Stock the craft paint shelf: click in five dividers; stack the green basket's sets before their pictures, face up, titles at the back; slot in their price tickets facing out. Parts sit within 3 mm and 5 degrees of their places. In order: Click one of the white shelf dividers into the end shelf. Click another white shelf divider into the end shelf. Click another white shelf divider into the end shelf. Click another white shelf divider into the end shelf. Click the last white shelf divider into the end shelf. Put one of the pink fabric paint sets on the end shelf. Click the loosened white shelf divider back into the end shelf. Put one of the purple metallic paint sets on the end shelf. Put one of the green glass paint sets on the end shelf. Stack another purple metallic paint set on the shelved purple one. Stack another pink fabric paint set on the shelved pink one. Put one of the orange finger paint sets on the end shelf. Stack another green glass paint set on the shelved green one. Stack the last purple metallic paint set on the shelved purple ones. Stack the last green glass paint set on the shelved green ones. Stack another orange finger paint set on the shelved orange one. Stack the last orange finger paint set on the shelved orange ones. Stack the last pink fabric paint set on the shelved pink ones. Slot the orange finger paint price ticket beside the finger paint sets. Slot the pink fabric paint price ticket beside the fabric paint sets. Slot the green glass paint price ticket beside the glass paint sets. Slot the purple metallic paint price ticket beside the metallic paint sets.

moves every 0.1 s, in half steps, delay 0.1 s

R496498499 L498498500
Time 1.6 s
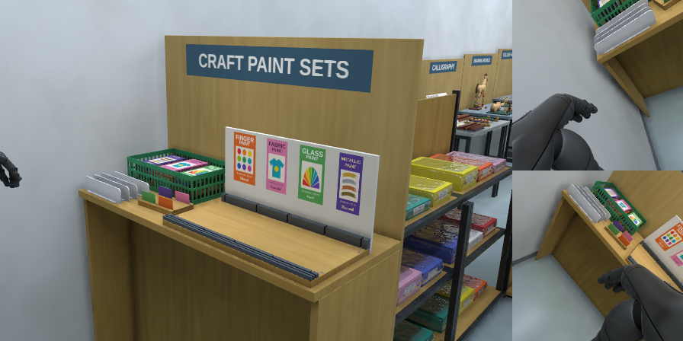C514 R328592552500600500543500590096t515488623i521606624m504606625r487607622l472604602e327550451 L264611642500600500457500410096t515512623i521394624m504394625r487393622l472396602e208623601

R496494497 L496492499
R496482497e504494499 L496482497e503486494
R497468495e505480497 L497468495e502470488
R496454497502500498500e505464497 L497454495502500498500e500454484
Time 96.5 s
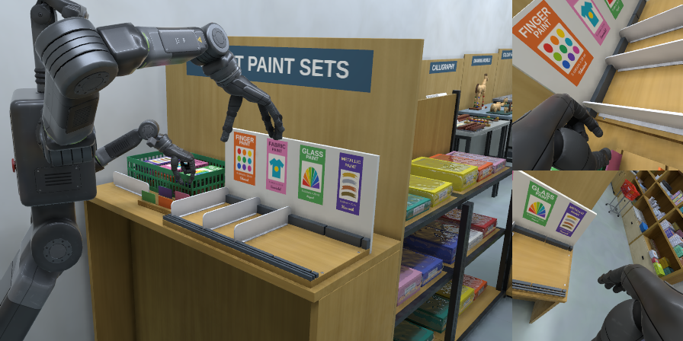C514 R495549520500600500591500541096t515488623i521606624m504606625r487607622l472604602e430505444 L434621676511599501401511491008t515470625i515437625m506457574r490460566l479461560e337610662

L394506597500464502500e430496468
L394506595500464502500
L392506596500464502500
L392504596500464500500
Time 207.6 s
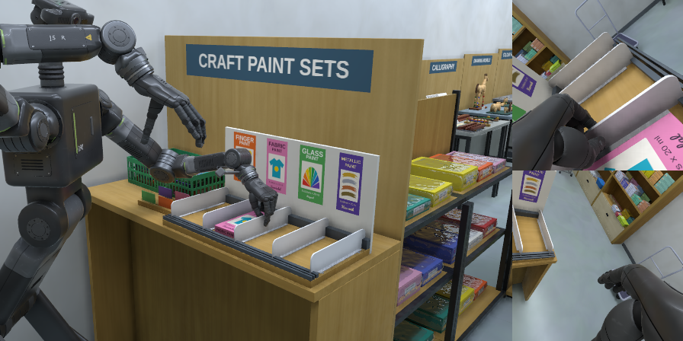C514 R455549504500600500600500495096t515488623i521606624m504606625r487607622l472604602e364505465 L506636613509599492427512568000t515453621i516442625m507455563r490457556l478458551e421608673

L505486493
hold
hold
hold
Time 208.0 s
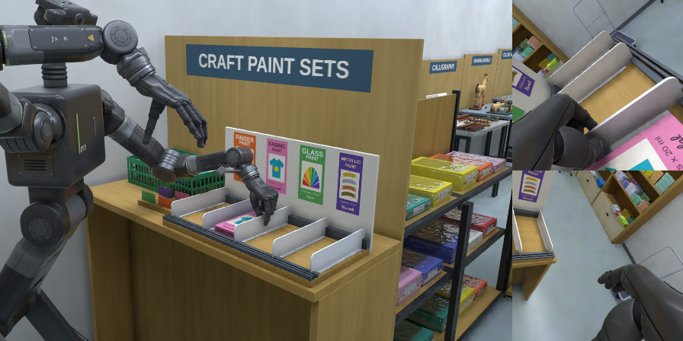C514 R456549503500600500600500495096t515488623i521606624m504606625r487607622l472604602e363506465 L506636613507599493427510568000t515453622i516442625m507455563r490457556l478458551e422607673

L500498500500500500500
hold
L500498498
hold
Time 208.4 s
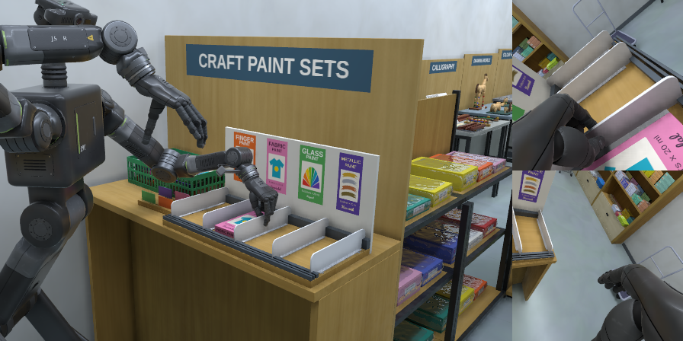C514 R456549503500600500600500495096t515488623i521606624m504606625r487607622l472604602e363506465 L505636613507600493427510568000t515452621i516441625m507455563r490457556l478458551e421607673

L500498500
Lt509458466i514554457
hold
hold
L500498500
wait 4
L502496498t504474485i507536482
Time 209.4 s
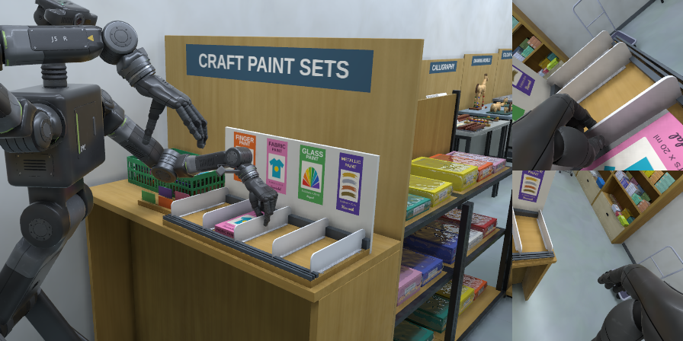C514 R456549503500600500600500495096t515488623i521606624m504606625r487607622l472604602e363506465 L505636613507599493427510568000t515451621i516440625m507455563r490457556l478458551e421607673

L505490493t500497499i500504499
L507486491498502498500t500501500i500499500
Lt500499499i499497500
Lt501498498i500495500
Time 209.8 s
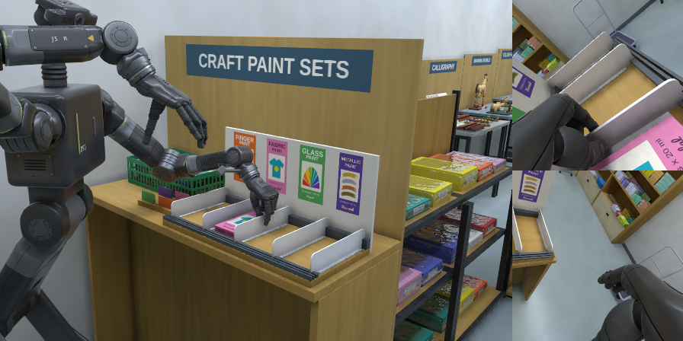C514 R456549503500600500600500495096t515488623i521606624m504606625r487607622l472604602e363506465 L506635612507599492427511568000t514458623i516441625m507455563r490457556l478458551e422607673

L502494498500500500500t501497497
Lt501508499i500492500m500500502r500501502l500501501
Lt501518500i499488500m500501507r500502506l501502505
Lt501527500i499484500m500501505r500501505l500501504
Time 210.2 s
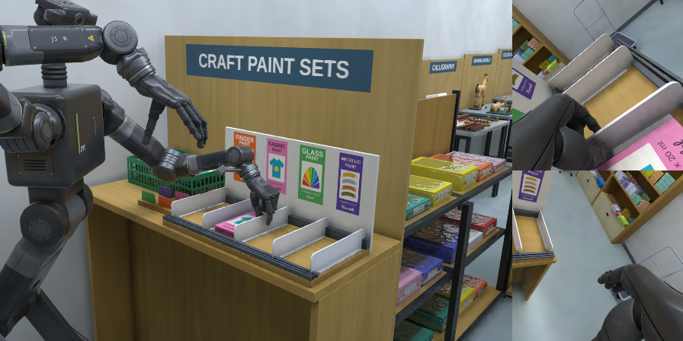C514 R456549503500600500600500495096t515488623i521606624m504606625r487607622l472604602e363506465 L506634612508599492428511568003t514463622i516434625m507455564r490458557l478459551e422607672

Lt501524501i500482500m500500506r500501503l501501503
Lt500520501i500482500m500500506r500502503l501502503
Lt500516501i500482500r500502504
Lt499516501i500483499l501501503
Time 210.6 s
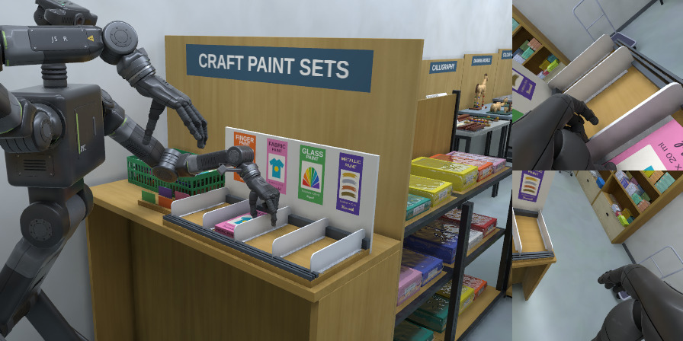C514 R456549503500600500600500495096t515488623i521606624m504606625r487607622l472604602e363506465 L507634612508599492428511568042t515491624i515412626m507456572r490460562l479461556e422607672

Lt500517500i501486498
L498498502t500513499r500499501
Li500496499r500499501l500499501
Lr500499501
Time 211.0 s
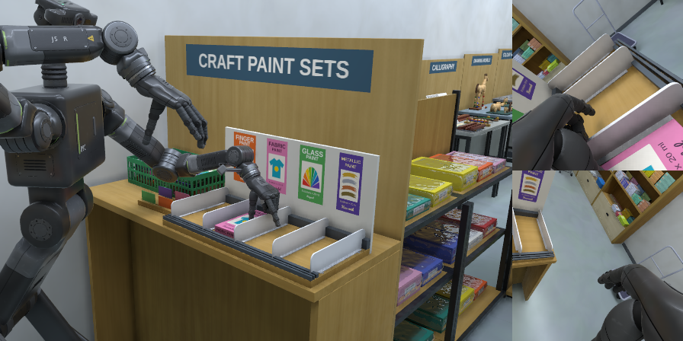C514 R456549503500600500600500495096t515488623i521606624m504606625r487607622l472604602e363506465 L506634612508599492428511568070t515510624i516395624m507456574r490460565l479462558e422607672

hold
Li500501500
hold
hold
hold
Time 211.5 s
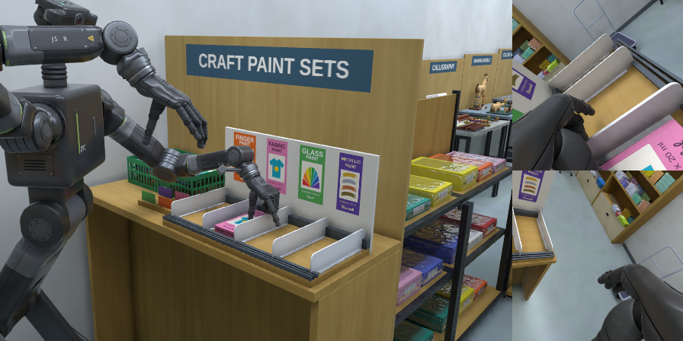C514 R456549503500600500600500495096t515488623i521606624m504606625r487607622l472604602e363506465 L506634612507599492428511568071t515511623i515395624m507456574r490460566l479461559e422607672

L500494502
L500488502
L500480502
L498476502
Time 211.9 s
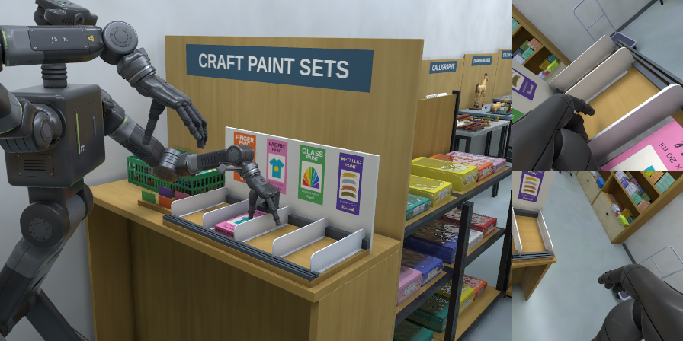C514 R456549503500600500600500495096t515488623i521606624m504606625r487607622l472604602e363506465 L506633612507599492428511568071t515511623i515395624m507456574r490460566l479461559e422607673

L498466502
L497450504
L494436511500496500500
L482432528500492500500
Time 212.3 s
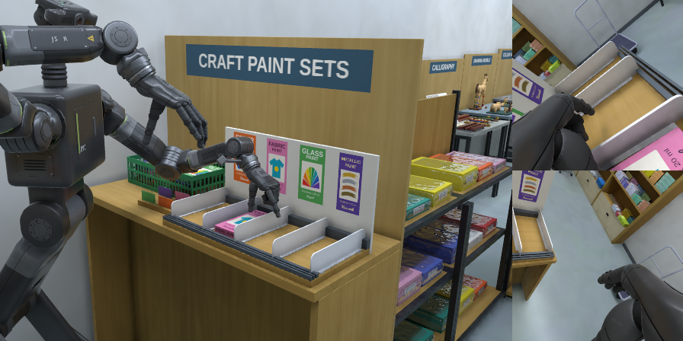C514 R456549503500600500600500495096t515488623i521606624m504606625r487607622l472604602e363506465 L506625612508599492427511568071t515511623i515395624m507456574r490460566l479461559e424605673

L465440552500486500500
L445456577500480500500
L432472598502474500500
L424482611502472502500
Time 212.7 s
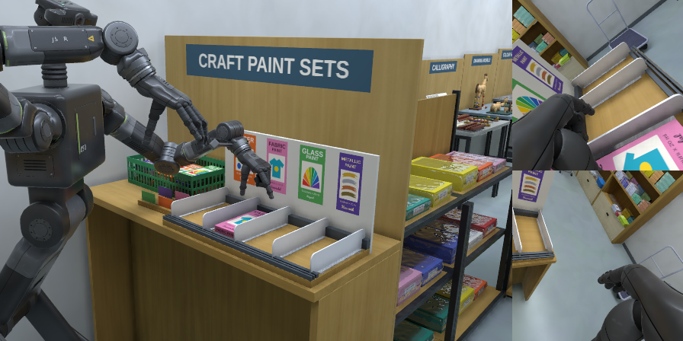C514 R456549503500600500600500495096t515488623i521606624m504606625r487607622l472604602e363506465 L499615623509599493420511559071t515511623i515395624m507456574r490460566l479461559e421603681

L422486616502470502500
L419488618502468502500
L422488613502470502500
L430490601502474502500
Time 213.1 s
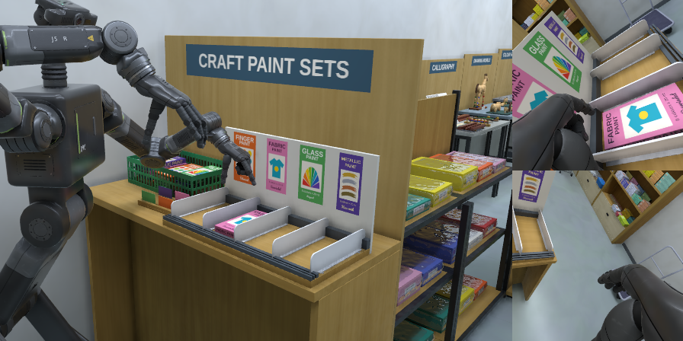C514 R456549503500600500600500495096t515488623i521606624m504606625r487607622l472604602e363506465 L483612646510599496410510541071t515511623i515395624m507456574r490460566l479461559e404602699

L445492581502478502500e422476552
L464494556500484500500
L480496532
L492498513500496502500
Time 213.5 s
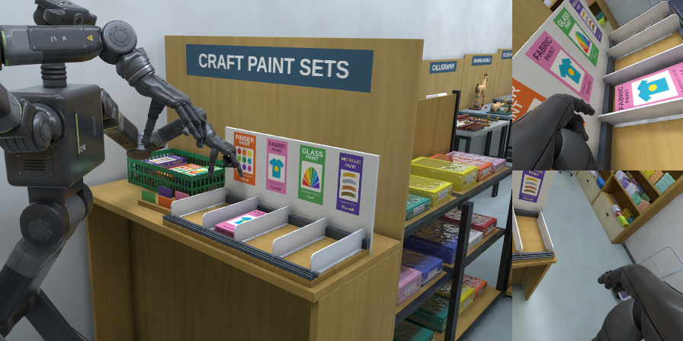C514 R455549503500600500600500495096t515488623i521606624m504606625r487607622l472604602e363506465 L473610661510599498405510529071t515511623i515395624m507456574r490460566l479461559e388597710

hold
hold
hold
hold
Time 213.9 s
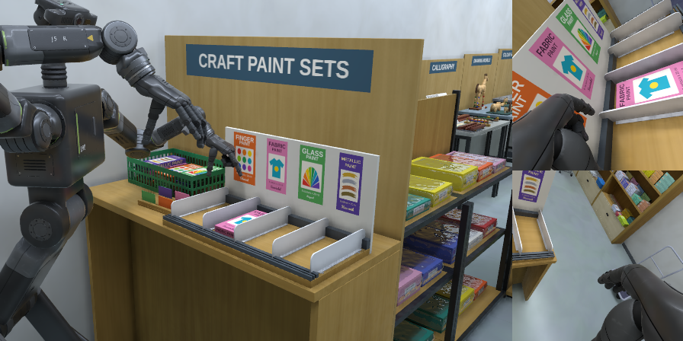C514 R456549503500600500600500495096t515488623i521606624m504606625r487607622l472604602e363506465 L472610662509600498404509528071t515511623i515395624m507456574r490460566l479461559e386596711

hold
L502500500
hold
L502500500
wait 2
L500500500
B501497500
B505488500
B510476501
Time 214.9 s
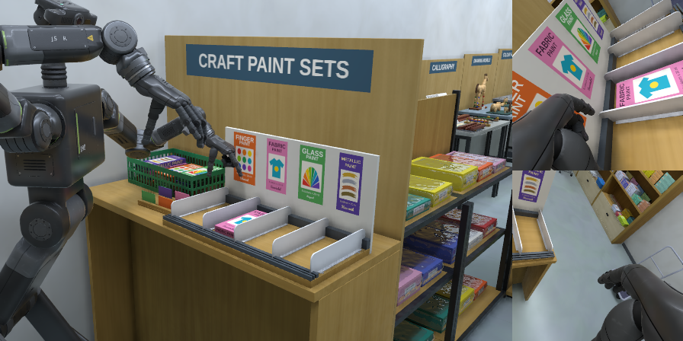C514 R456549503500600500600500495096t515488623i521606624m504606625r487607622l472604602e363506464 L473611662509600498404509528071t515511623i515395624m507456574r490460566l479461559e387596710

B515463502
B519453502
B521447502
B522446502
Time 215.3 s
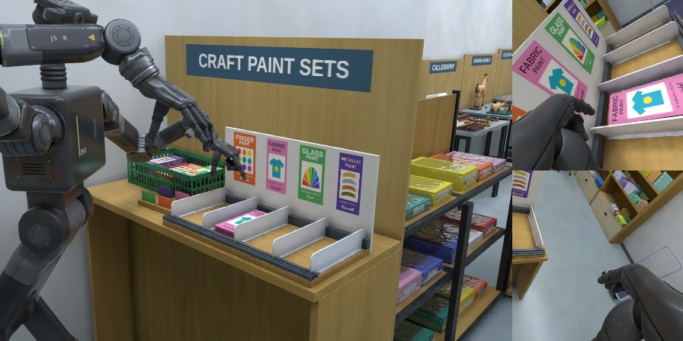C514 R461549489500600500600500496096t515488623i521606624m504606625r487607622l472604602e369506450 L477611648509600498404510527071t515511623i515395624m507456574r490460566l479461559e392597696

B520449502
L499502508500500500500 B517456502
B513466501
B509479501
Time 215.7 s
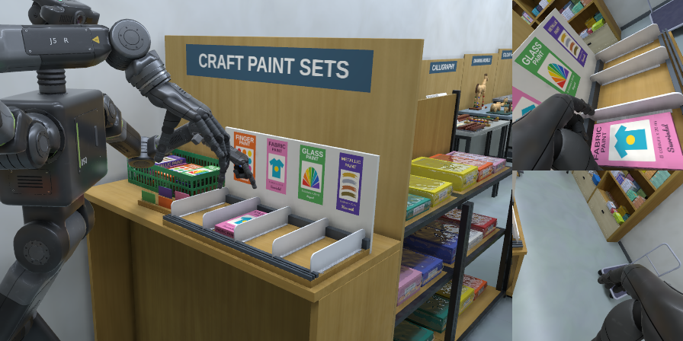C514 R470549466500600500600500496096t515488623i521606624m504606625r487607622l472604602e377506428 L485611625509600498404509527071t515511623i515395624m507456574r490460566l479461559e398596674

hold
hold
hold
hold
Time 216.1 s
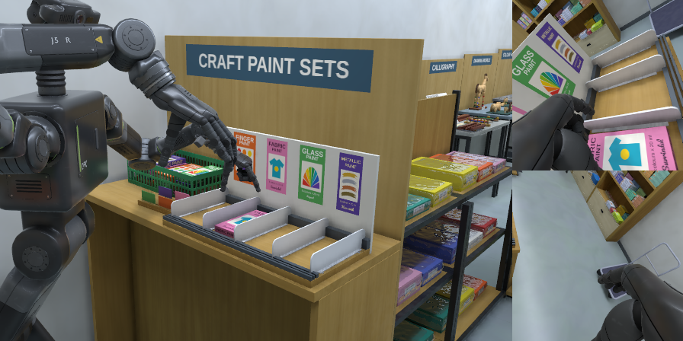C514 R472549461500600500600500497096t515488623i521606624m504606625r487607622l472604602e380505423 L487611620509600498404509527071t515511623i515395624m507456574r490460566l479461559e400596668

hold
L503496492
hold
hold
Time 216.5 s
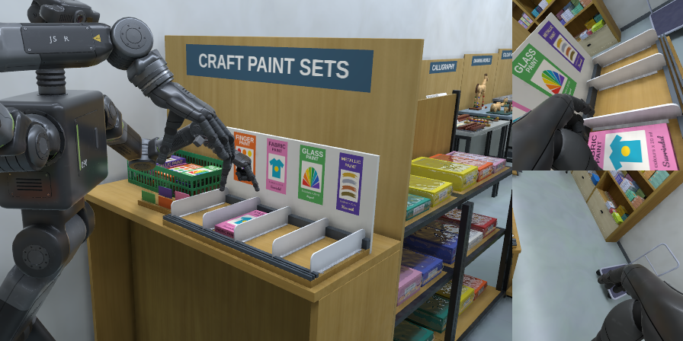C514 R472549462500600500600500497096t515488623i521606624m504606625r487607622l472604602e380506422 L487611620509600498404509527071t515511623i515395624m507456574r490460566l479461559e400596668

hold
hold
hold
hold
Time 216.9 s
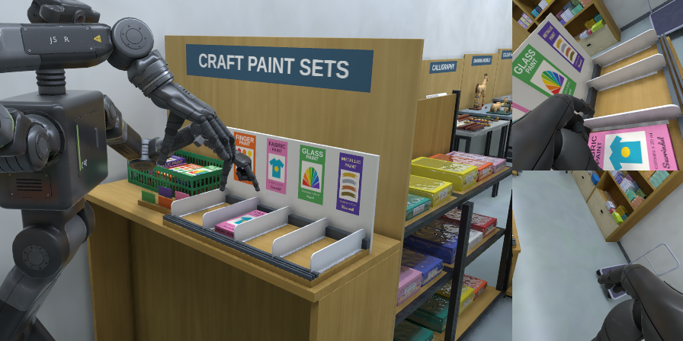C514 R472549462500600500600500497096t515488623i521606624m504606625r487607622l472604602e380506422 L487611621509600498404509527071t515511623i515395624m507456574r490460566l479461559e400596668

hold
hold
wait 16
L500500502
L494500511500496500500
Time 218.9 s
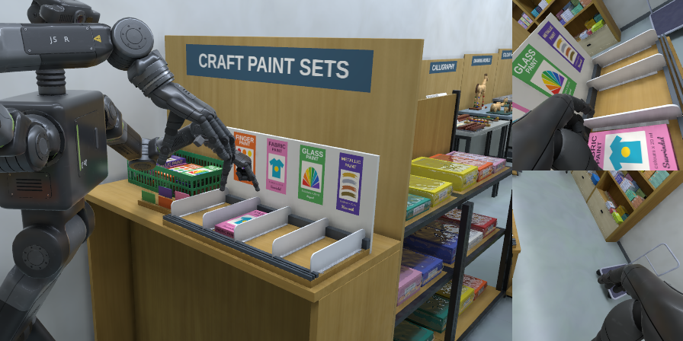C514 R472549462500600500600500497096t515488623i521606624m504606625r487607622l472604602e380506422 L487611621509600498404509527071t515511623i515395624m507456574r490460566l479461559e400596668

L488500527500488500500
L475500553502478500500
L461502577502468502500
L450504602502458502500e416496511
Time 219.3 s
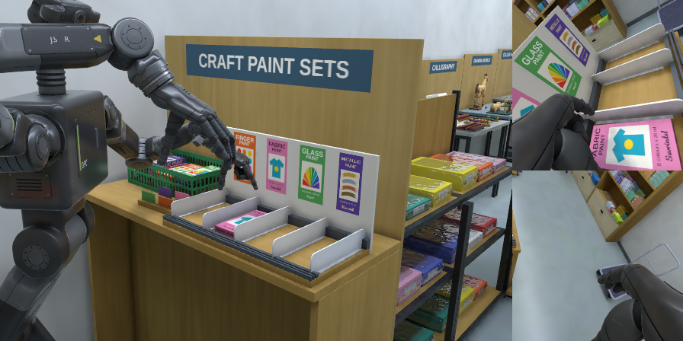C514 R472549462500600500600500497096t515488623i521606624m504606625r487607622l472604602e380506422 L485611626509600499402509519071t515511623i515395624m507456574r490460566l479461559e396595670

L444504617502452502500e412512496
L441504625502448502500
L440504627502446502500
L440504627502446502500
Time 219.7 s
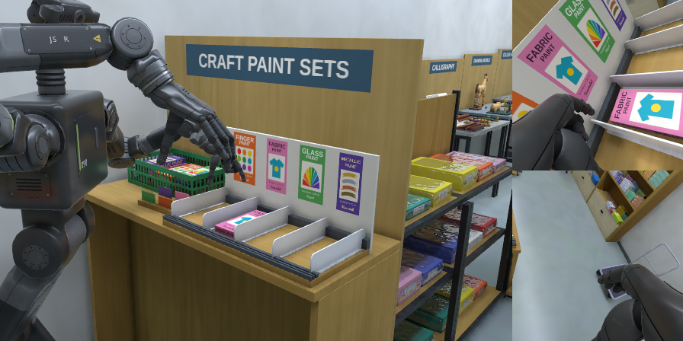C514 R472549462500600500600500497096t515488623i521606624m504606625r487607622l472604602e380506422 L474612648508600502401508489071t515511623i515395624m507456574r490460566l479461559e379596670

L440504629504446503500
L442504629503444505500
L446502628501442504500
L448502630499440504500
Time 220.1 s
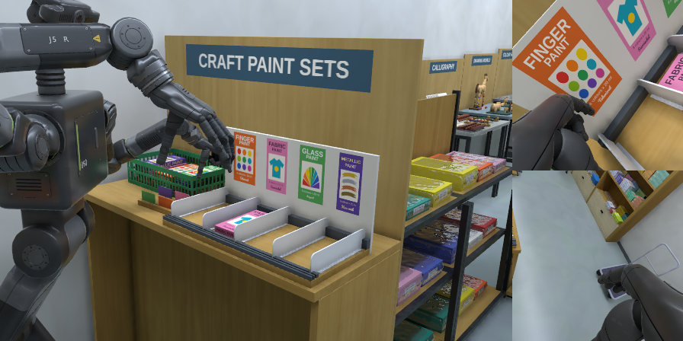C514 R472549462500600500600500497096t515488623i521606624m504606625r487607622l472604602e380506422 L462612673506600506412508454071t515511623i515395624m507456574r490460566l479461559e367601665

L448500632499438504500e494498499
L450500632499438504500e503492506
L450498632499438504500e510488514
L450500632499438504500e518486517
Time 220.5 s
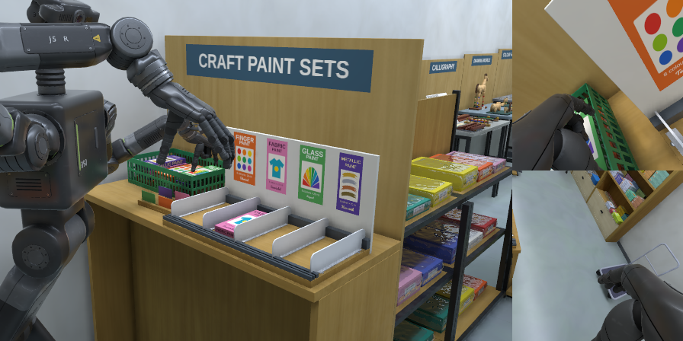C514 R472548462500600500600500497096t515488623i521606624m504606625r487607622l472604602e380505422 L451612699501600506437505422071t515511623i515395624m507456574r490460566l479461559e366601665

L450500630500438502500e523480521
L446498628500436502500
L439498623499434504500
L426498613497432504500
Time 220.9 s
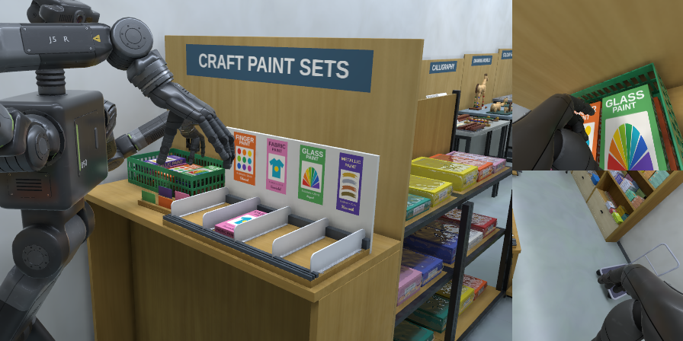C514 R472549462500600500600500497096t515488623i521606624m504606625r487607622l472604602e380506422 L440612725497600504475504403071t515511623i515395624m507456574r490460566l479461559e370597669

L413496605498430502500
L402498596498428502500
L397496591497426504500e523454527
L395498587497426504500e526444530
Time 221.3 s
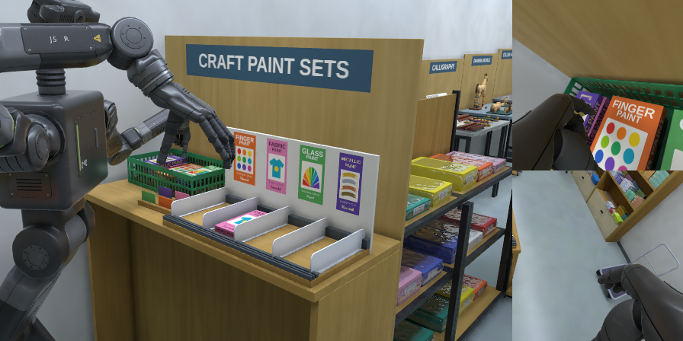C514 R472549462500600500600500497096t515488623i521606624m504606625r487607622l472604602e380506422 L423612747495600500522501402071t515511623i515395624m507456574r490460566l479461559e375591673

L398500583497430504500e536436531
L416508569498440502500e541434528
L434512554500454502500
L459514533502470502500
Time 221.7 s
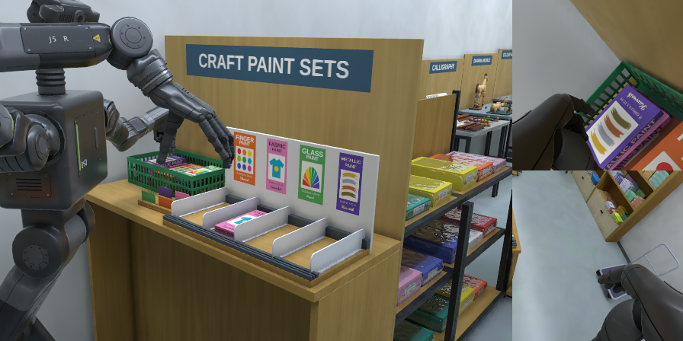C514 R472548462500600500600500497096t515488623i521606624m504606625r487607622l472604602e380506422 L403613763495600494563499423071t515511623i515395624m507456574r490460566l479461559e382579679

L478512515502484502500
hold
L500500498500498500500
hold
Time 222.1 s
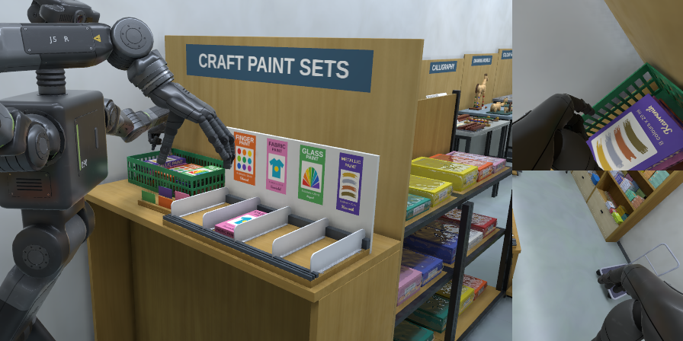C514 R472549462500600500600500497096t515488623i521606624m504606625r487607622l472604602e380506422 L397615768495600494574500432071t515511623i515395624m507456574r490460566l479461559e386573681

hold
hold
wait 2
L503496494
hold
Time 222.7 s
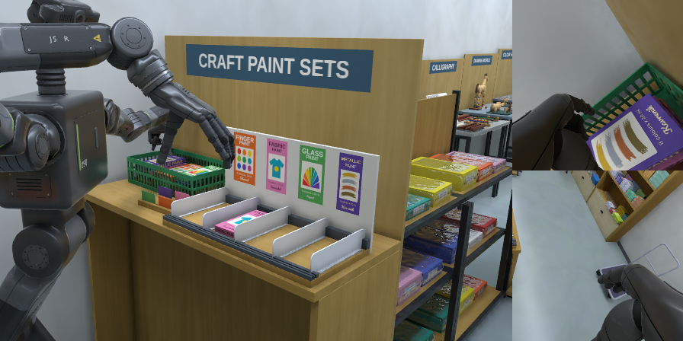C514 R472549462500600500600500497096t515488623i521606624m504606625r487607622l472604602e380506422 L397615768495600494574499433071t515511623i515395624m507456574r490460566l479461559e386573681

hold
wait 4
L502512498
L503528496502500502500
L503542496
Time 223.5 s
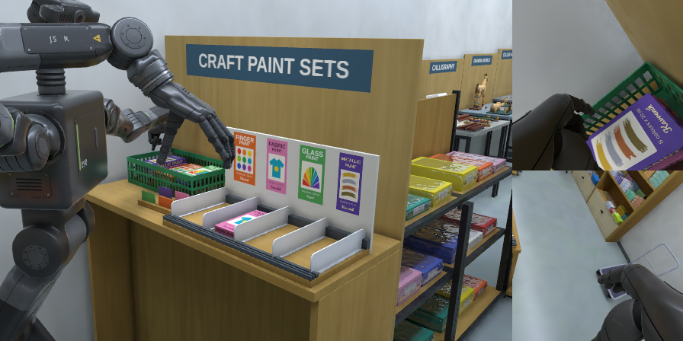C514 R472549462500600500600500497096t515488623i521606624m504606625r487607622l472604602e380506422 L397616768495600494574499433071t515511623i515395624m507456574r490460566l479461559e386573681

L502544498
L502540498
L503530496
L503520496
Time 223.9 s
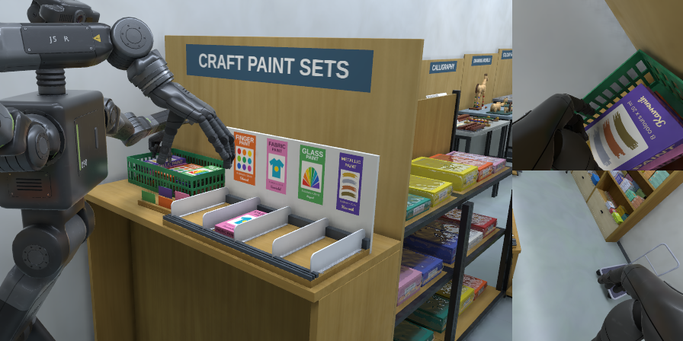C514 R472549462500600500600500497096t515488623i521606624m504606625r487607622l472604602e380506422 L397625767494600494574500433071t515511623i515395624m507456574r490460566l479461559e387577680

L502514498
hold
L500500498
hold
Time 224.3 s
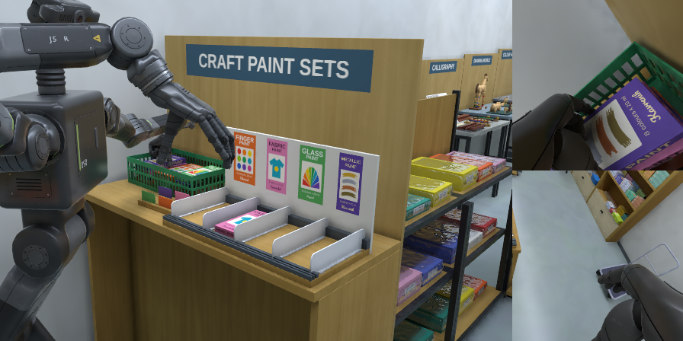C514 R472549462500600500600500497096t515488623i521606624m504606625r487607622l472604602e380506422 L397628767494600494574500433071t515511623i515395624m507456574r490460566l479461559e388577680

hold
L502498498
hold
hold
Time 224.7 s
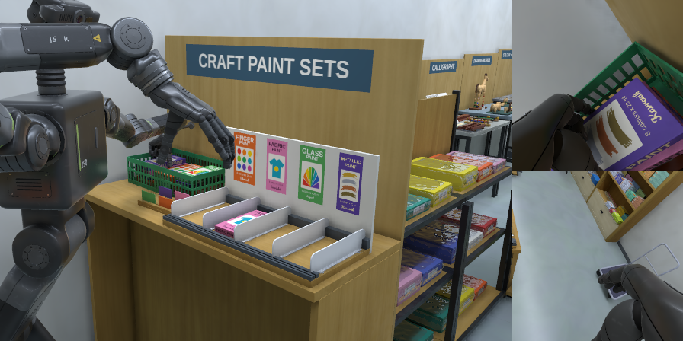C514 R472549462500600500600500497096t515488623i521606624m504606625r487607622l472604602e380506422 L397628767494600494574500433071t515511623i515395624m507456574r490460566l479461559e388578680

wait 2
Lt500493501i500510502
Lt500492501i500511502
Lt500492501
L503498496t500498501i500503501
